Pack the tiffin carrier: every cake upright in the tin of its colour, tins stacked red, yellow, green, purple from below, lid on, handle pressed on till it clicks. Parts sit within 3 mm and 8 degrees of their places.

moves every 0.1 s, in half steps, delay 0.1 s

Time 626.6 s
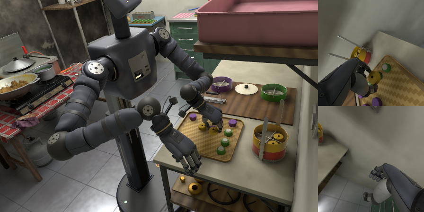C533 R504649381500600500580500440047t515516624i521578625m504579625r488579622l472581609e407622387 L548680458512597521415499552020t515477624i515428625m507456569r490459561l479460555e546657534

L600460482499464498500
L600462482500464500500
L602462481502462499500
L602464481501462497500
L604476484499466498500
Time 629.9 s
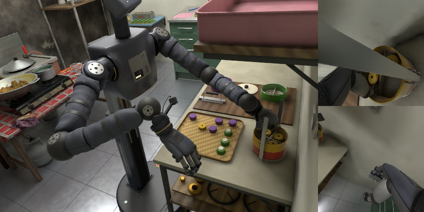C533 R504649381500600500580500440047t515516624i521578625m504579625r488579622l472581609e407622387 L601690455500597524400500501025t515481624i515426625m507456570r490459562l479460556e550645520

L500486500i500499500m500501504
L500462500i500499500m500500503r500500502l500501502
L494436496
L479416490r499500502l500500501
L458414483498504501500l500500501e512476492
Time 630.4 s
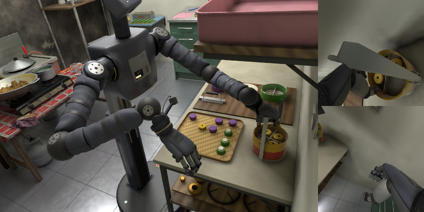C533 R504649381500600500580500440047t515516624i521578625m504579625r488579622l472581609e407622387 L598675453500597524400500501026t515481624i515425625m507456574r490459565l478461559e552642520

L435426481496510502500r500501501
L425458497496518504500r500501501
L427492523490526507500
L435518545487532509500
L442530553487534511500
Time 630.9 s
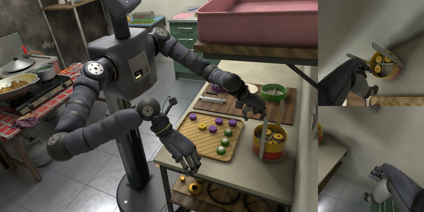C533 R504649381500600500580500440047t515516624i521578625m504579625r488579622l472581609e407622387 L581669455500599516402497520026t515482624i515425625m507456574r490460566l478461559e552647529

L443532552487536511500
L442532549485536510500e494536597
L442532549485534510500
L442532549487534511500
L443532551487534511500
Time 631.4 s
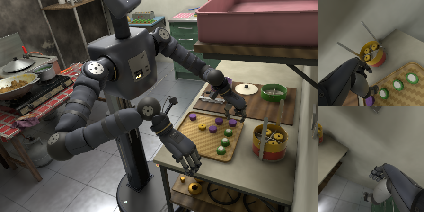C533 R504649381500600500580500440047t515516624i521578625m504579625r488579622l472581609e407622387 L565678468495600504414494551026t515482624i515425625m507456574r490460566l478461559e550657555

L443530551487534509500
L443530548485536510500
L443532548485536510500
L444532550487534509500
L442532549487534509500
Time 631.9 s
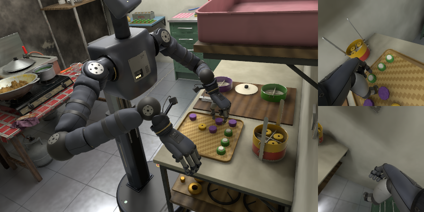C533 R504649381500600500580500440047t515516624i521578625m504579625r488579622l472581609e407622387 L549686481487599494436496577026t515482624i515425625m507456574r490460566l478461559e544657582

L443530548485534510500
L443530548485534510500
L450528543487532509500
L460522536490526507500
L474516524494516505500
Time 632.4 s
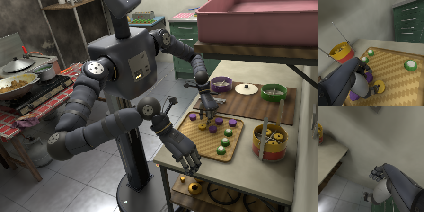C533 R504649381500600500580500440047t515516624i521578625m504579625r488579622l472581609e407622387 L535693493477597487461503592026t515482624i515425625m507456574r490460566l478461559e539647602

L487508511497508504500
hold
hold
L503520496t500503500i500497500
L504540494
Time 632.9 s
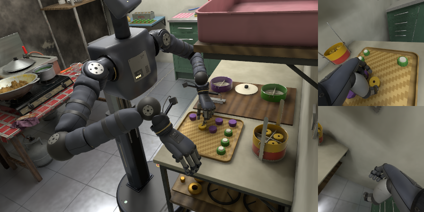C533 R504649381500600500580500440047t515516624i521578625m504579625r488579622l472581609e407622387 L533697493475596487465503593028t515483624i515423625m507456574r490460566l478461559e539646603

L503546496
L502540499
L500524500
hold
hold
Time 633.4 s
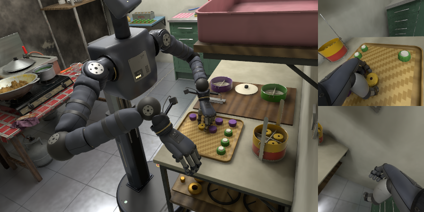C533 R504649381500600500580500440047t515516624i521578625m504579625r488579622l472581609e407622387 L534704493475596487465503593030t515484624i515422625m507456574r490460566l478461559e537649602

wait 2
Lt500495500i500504500
Li500505500
Lt500495500
Lt500496500i500504500
Lt500499500i500502500
Lt500497500i500504500m500500498r500499498l501500498
Lt500496499i500504499m500500497r500500497
Li500504499m500500497l501500497
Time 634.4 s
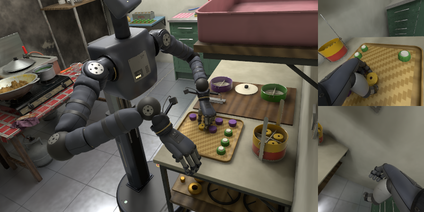C533 R504649381500600500580500440047t515516624i521578625m504579625r488579622l472581609e407622387 L534704493475596487465503593023t515480624i515427625m507456572r490460564l479461558e537649602

L500496500t500495499i500504499m500500497r500500497
L500476500m500500497l500499498e512486501
L502454499r500499498
L516438492500504500500
L533432481500508500500
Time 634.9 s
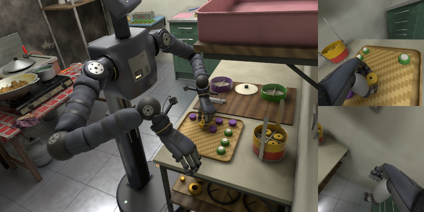C533 R504649381500600500580500440047t515516624i521578625m504579625r488579622l472581609e407622387 L535696493475596487466504594022t515479624i515427625m507456568r490459561l479460555e540646602

L559444466500514500500
L583460455500518500500
L592466448500520500500
L592466448500520500500
L590466447500520500500
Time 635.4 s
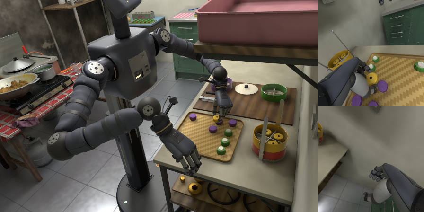C533 R504649381500600500580500440047t515516624i521578625m504579625r488579622l472581609e407622387 L556684481474596492481503598021t515478624i515427625m507456568r490459561l479460555e552643588

L586468444500518500500
L583474437500516500500
L579480430499512498500
L573486422499508498500
L568492415
